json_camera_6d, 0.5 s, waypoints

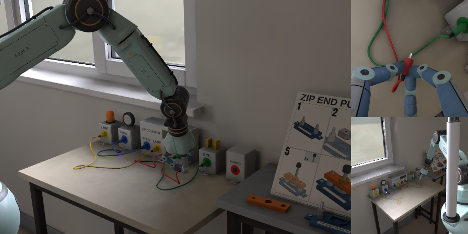R 21 159 1433, 9 80 60, 97 7 -23, 4, tips 0 -17 145, 4 4 145, -5 5 141. Base. Camera 653, -3 -95 -30
{"arm": {"position": [0.021, 0.159, 1.433], "rotation": [0.229, -0.598, 0.768, 0.970, 0.070, -0.235], "gripper": 0.004, "thumb": [0.000, -0.017, 0.145], "index": [0.004, 0.004, 0.145], "middle": [-0.005, 0.005, 0.141]}, "base": [0.000, 0.000, 0.000]}

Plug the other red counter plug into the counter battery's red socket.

{"arm": {"position": [0.142, 0.174, 1.419], "rotation": [0.597, -0.645, 0.477, 0.739, 0.212, -0.639], "gripper": 0.032, "thumb": [0.000, 0.013, 0.124], "index": [-0.027, -0.019, 0.112], "middle": [0.023, -0.013, 0.113]}, "base": [0.000, 0.000, 0.000]}
